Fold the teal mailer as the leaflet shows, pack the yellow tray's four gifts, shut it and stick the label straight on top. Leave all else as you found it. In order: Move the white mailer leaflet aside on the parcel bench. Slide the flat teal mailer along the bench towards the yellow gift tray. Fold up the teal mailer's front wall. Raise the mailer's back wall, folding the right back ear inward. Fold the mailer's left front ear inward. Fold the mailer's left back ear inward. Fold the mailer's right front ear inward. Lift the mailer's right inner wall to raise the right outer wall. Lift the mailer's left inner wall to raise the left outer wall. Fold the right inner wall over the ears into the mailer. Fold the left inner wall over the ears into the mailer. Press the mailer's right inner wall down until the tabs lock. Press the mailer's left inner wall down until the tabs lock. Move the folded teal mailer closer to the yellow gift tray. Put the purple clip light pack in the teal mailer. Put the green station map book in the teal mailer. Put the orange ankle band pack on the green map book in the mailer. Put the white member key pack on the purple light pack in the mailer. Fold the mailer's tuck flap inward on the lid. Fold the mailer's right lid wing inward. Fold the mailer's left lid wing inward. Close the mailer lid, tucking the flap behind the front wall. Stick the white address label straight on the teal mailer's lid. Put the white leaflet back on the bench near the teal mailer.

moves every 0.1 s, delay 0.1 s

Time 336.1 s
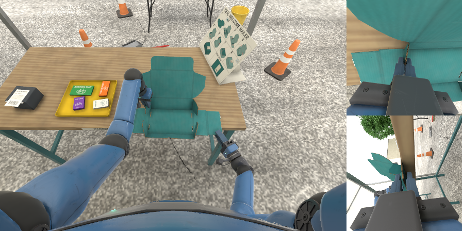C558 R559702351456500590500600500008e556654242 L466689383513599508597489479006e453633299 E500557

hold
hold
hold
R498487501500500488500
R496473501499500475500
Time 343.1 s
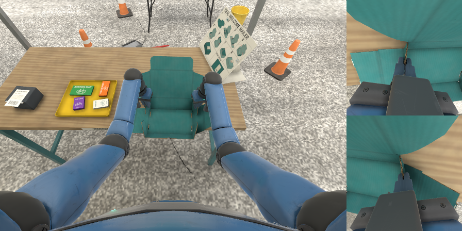C558 R532687381483598513596514525002e551637294 L466689383513599508597489478006e453633299 E500557

hold
hold
hold
hold
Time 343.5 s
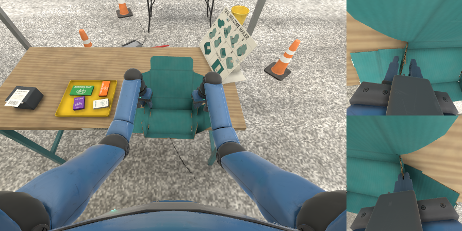C558 R532687381483598513596514525002e551637294 L466689383513599507597489478028e453633299 E500557

hold
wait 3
L499491500
L496471498
L493460495501499498500
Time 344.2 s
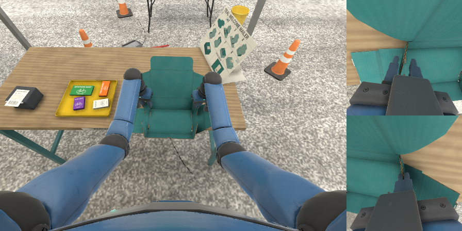C558 R532687381483598513596514525002e551637294 L466687383513599508597489478028e453633299 E500557

L491469490502497494500
L488486484503495488508
L483503477506492480500
L478514471509488474500
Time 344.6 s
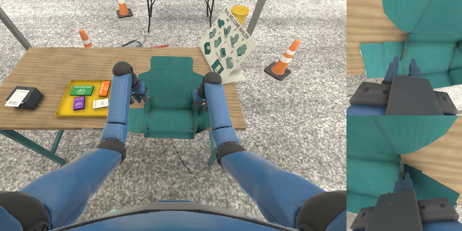C558 R532687381482598513596514525002e550637294 L462674379522597512596480482028e449637294 E500557

L475519466511486470500
L474519464513484469500
L473519462513482469500
L474519462511480469500
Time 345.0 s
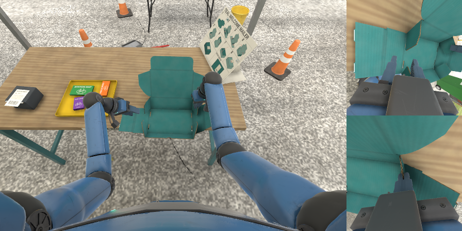C558 R532687381483598513596514525002e551637294 L452681365555575535582443494036e441649268 E500557

L475519465510480470500
L476519470510480470500
L478520477509479469500
L479523484507479469500
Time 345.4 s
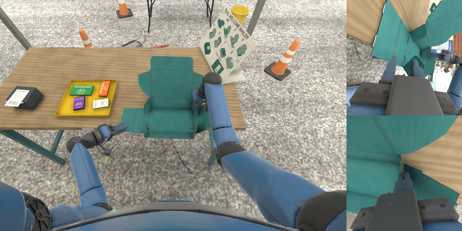C558 R532687381482598513596514525002e551637294 L440690349567537564547412502036e445654246 E500557

L479528491506479470500
L481527496505481475500
L489515498502489486500
hold
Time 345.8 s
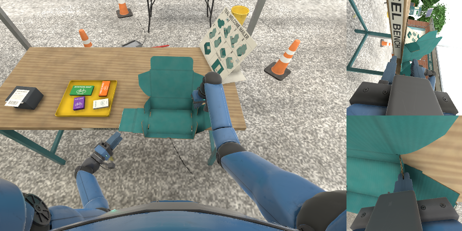C558 R532687381482598513596514525002e551637294 L431701344552502586503400500036e444653246 E500557

hold
hold
hold
hold
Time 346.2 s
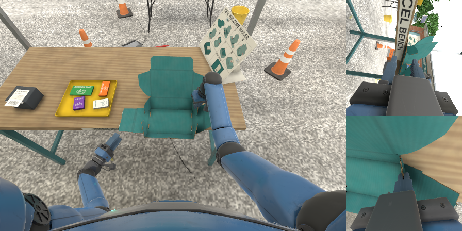C558 R532687381483598513596514525002e551637294 L430702344549500587500400500036e444653246 E500557

L501500499
hold
hold
L505499509
L510500518
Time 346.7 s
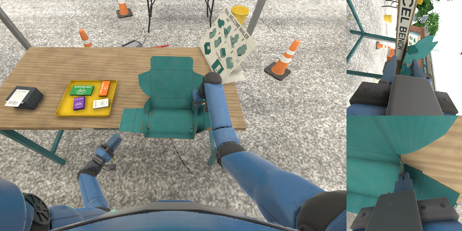C558 R532687381483598513596514525002e551637294 L430702343549500587500400500036e444653246 E500557

L511500521
L510500519500500500464
L506500511
L503500504
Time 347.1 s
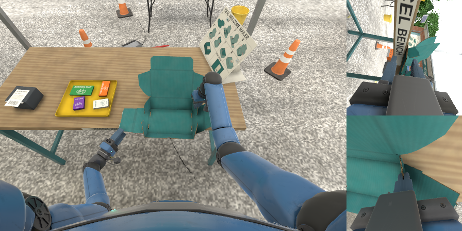C558 R532687381483598513596514525002e551637294 L435702352549500587500400500036e443653250 E500557

hold
hold
hold
hold
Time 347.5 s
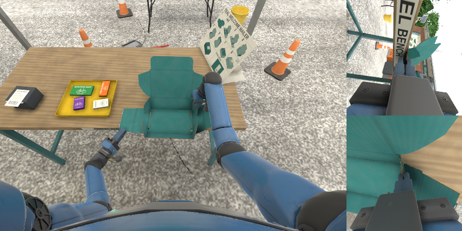C558 R532687381483598513596514525002e551637294 L436702353550499587500400500003e442653250 E500557

hold
hold
L501489500500500511500
L503477500501500523500
L508469499501500529500
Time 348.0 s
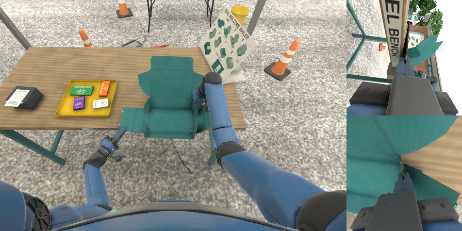C558 R532687381483598513596514525002e551637294 L436699353549506587512401500002e444653247 E500557

L512465499501501533500
L518464499502501536500
L524466499502501537500
L527471499502501534500
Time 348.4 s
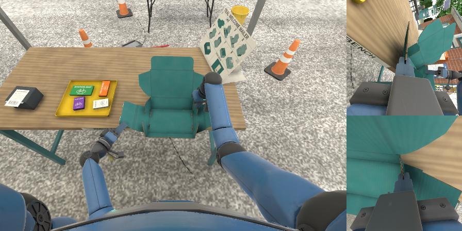C558 R532687381483598513596513524002e551637294 L442684353539529587561421499002e453653233 E500557

L527477499502501531500
L527482499501502528500
L525487500501502524500
L522493500501501520500
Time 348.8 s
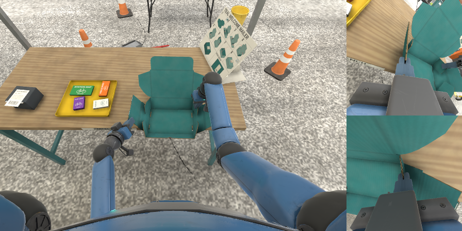C558 R532687381483598513596513524002e550637294 L453674352522543588590457498002e452652222 E500557

L521495500500501519500
L521496500500501520500
L523498500500501522500
L526500500500501524500
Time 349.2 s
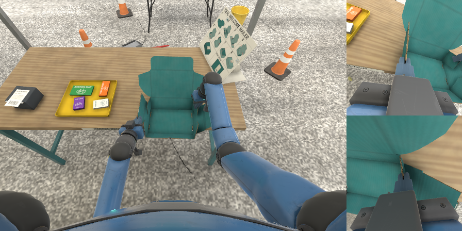C558 R532687381483598513596513524002e551637294 L463671352508546588599488497002e446651221 E500557

L528503500500500525500
L529506499500500526500
L526507500500501524524
L515505500500501513500
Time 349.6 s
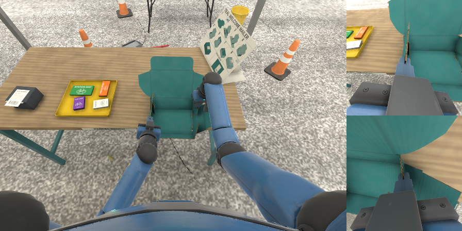C558 R532687381483598513596513524002e551637294 L475672351489544589596527498002e442653229 E500557

L505503501
hold
hold
L499501500499500500500
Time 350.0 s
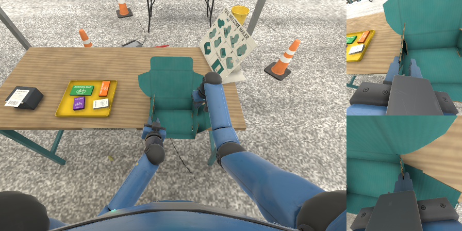C558 R532687381483598513596513525002e550637294 L478673352487543589594534497026e442653232 E500557

L495501500499500496500
L482500501500500483500
L471499501499500473500
L470499500499500472500
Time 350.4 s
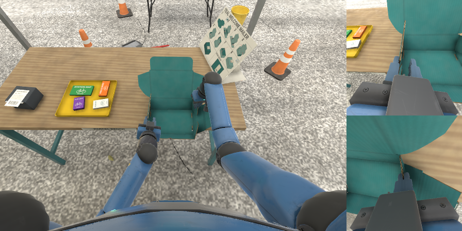C558 R532687381483598513596514525002e550637294 L472673352495546589598517497026e442653229 E500557

L473499500500500474500
L477501501499500477500
L482503501499500481500
L484504501500500483500
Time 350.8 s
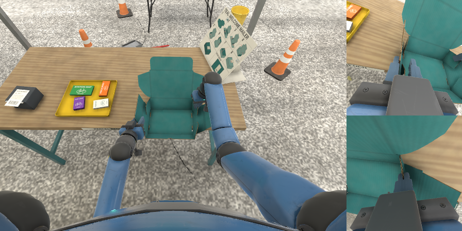C558 R532687381483598513596514525002e551637294 L461673352512546588598479497026e446651221 E500557

L484505501500500483500
L482507501499500481500
L478509501498500477500
L478508498496502477500
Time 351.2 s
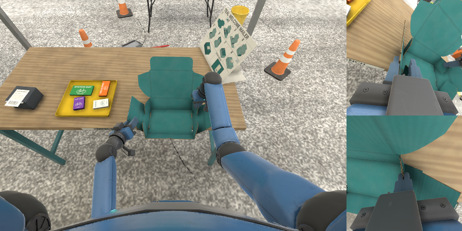C558 R532687381483598513596514525002e551637294 L452676353525541588588453497026e451651222 E500557

L486504487490507486500
L494500478485512495500
L497499473483514499500
L502496475484514502500
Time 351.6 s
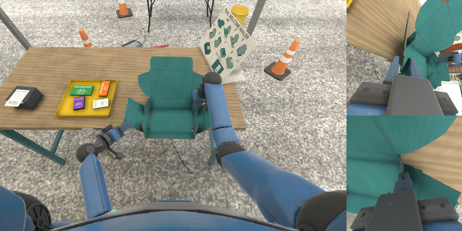C558 R532687381483598513596514525002e551637294 L447678346543549576578437497026e454652227 E500557

L517489484491512506500
L528485493499513511514
L525489499503519516500
R500500499501501500500 L516495504504524520500
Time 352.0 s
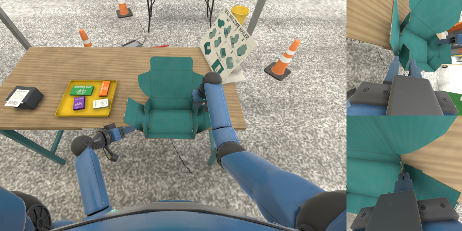C558 R532687381483598513596514525002e551637294 L454673340550562561583447486026e453653230 E500557

R497500498504505498500 L510500508505528522500
R495501496508510496500 L507502509506530523500
R494502494511513494500 L506502508506531523500
R493503493512515494500 L506502507505532522500
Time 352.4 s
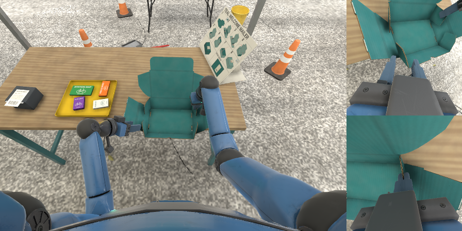C558 R531687379489597522599507515002e550640289 L459673343549575544581479445040e449654241 E500557

R493503493513516495500 L506501508505532521500
R494504494513514496500 L506502509505533520500
R496505495513508498500 L505502509504534518500
R499505495512502499500 L505501509503534517500
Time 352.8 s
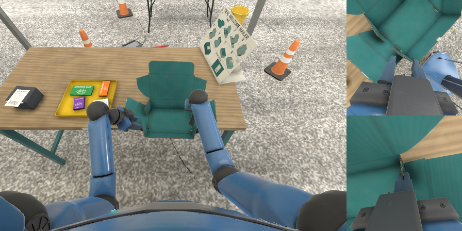C558 R528689376503591542600499494002e547646277 L461674347541587527546506411040e446653256 E500557

R500504495510500500500 L505501509502534517500
R500503496508499500500 L505501509502530515500
R500502498 L503500505501517508500
R500501499501500500500
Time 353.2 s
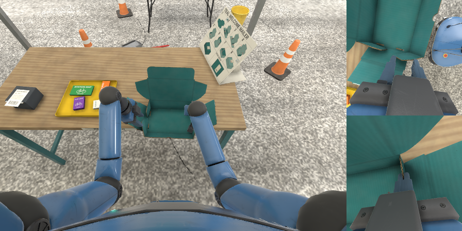C558 R528690375503584554600500494002e549650267 L463675351530595513498514401040e447650268 E500557

hold
L499500500501500500500
hold
hold
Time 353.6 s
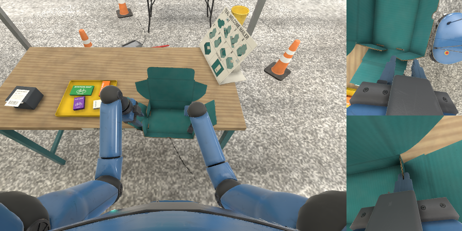C558 R528690375504584554600500494002e549650267 L463675351529595513497514401040e448649269 E500557

L502508507497500500500
L503516514494500500500
L503513516494500500500
L503507516496500500500
